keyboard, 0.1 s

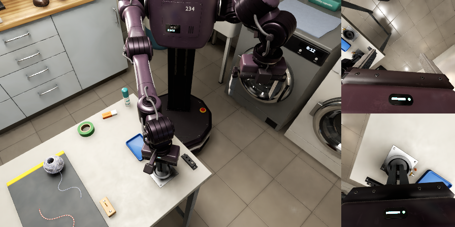R -26 724 333, 1 100 -7, -97 3 24, 6. L 245 501 476, 0 100 0, 99 0 -10, 110. Camera 763, 0 79 62, 100 0 0

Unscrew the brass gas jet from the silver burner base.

R> z15
